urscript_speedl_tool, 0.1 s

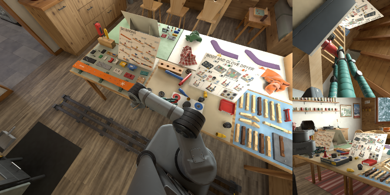R 219 700 305, 100 -7 6, -6 1 100, 29. Base. Camera 827, 0 90 44, 100 0 0

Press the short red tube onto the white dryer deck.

speedl(in_tool([0.058, 0.002, -0.006, 0.00, 0.00, 0.00]), a=5)
rq_move(227)
set_base([0.000, 0.000, 0.00])
